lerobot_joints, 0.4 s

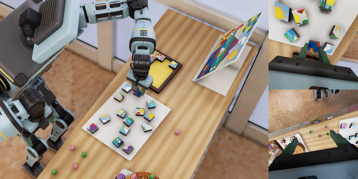R joints 152 58 -92 127 -60 100 -109, 357 -244 223, 0 0 -100, 0 100 0, 110. L joints 130 50 -104 109 -84 83 -29, 490 244 49, -1 -1 -100, -100 -6 1, 35. Torso joints 381. Base. Camera 1023 -700 1579, -29 50 -81, 82 57 5
{"right_j1.pos": 152.2, "right_j2.pos": 58.3, "right_j3.pos": -91.6, "right_j4.pos": 127.1, "right_j5.pos": -59.6, "right_j6.pos": 100.3, "right_j7.pos": -108.6, "right_grip.pos": 100, "left_j1.pos": 130.2, "left_j2.pos": 49.8, "left_j3.pos": -103.7, "left_j4.pos": 108.7, "left_j5.pos": -84.1, "left_j6.pos": 82.9, "left_j7.pos": -28.9, "left_grip.pos": 32, "t1.pos": 381.4, "forward.pos": 0.0, "left.pos": 0.0, "turn_left.pos": 0.0}

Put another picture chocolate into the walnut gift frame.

{"right_j1.pos": 151.9, "right_j2.pos": 58.3, "right_j3.pos": -91.8, "right_j4.pos": 127.3, "right_j5.pos": -59.8, "right_j6.pos": 100.1, "right_j7.pos": -108.6, "right_grip.pos": 100, "left_j1.pos": 134.0, "left_j2.pos": 55.1, "left_j3.pos": -105.3, "left_j4.pos": 111.6, "left_j5.pos": -82.3, "left_j6.pos": 84.4, "left_j7.pos": 2.4, "left_grip.pos": 28, "t1.pos": 383.3, "forward.pos": 0.0, "left.pos": 0.1, "turn_left.pos": 0.0}
